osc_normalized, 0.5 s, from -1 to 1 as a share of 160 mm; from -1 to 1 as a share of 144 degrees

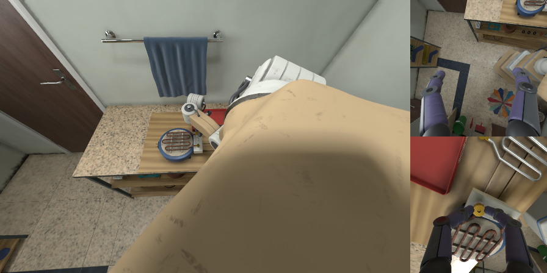R 322 -482 125, -1 0 -100, -81 58 1, 17, tips 0 -16 145, 0 18 146. L 300 274 593, 38 -20 -90, -71 -69 -15, 126, tips 0 75 146, 0 -74 147. Base. Head -63 55. Camera 71 -65 787, 25 -51 -82, -89 -46 2

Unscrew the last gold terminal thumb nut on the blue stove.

[0.002, 0.000, 0.000, 0.002, 0.000, 0.416, 0.97, 0.000, 0.000, 0.000, 0.000, 0.000, 0.000, 0.000, 0.002, -0.001, 0.000, 0.000, 0.000, -1.00, 0.000, 0.000, 0.000, 0.000, 0.000, 0.000, 0.000, 0.000, 0.000, 0.000, 0.000]
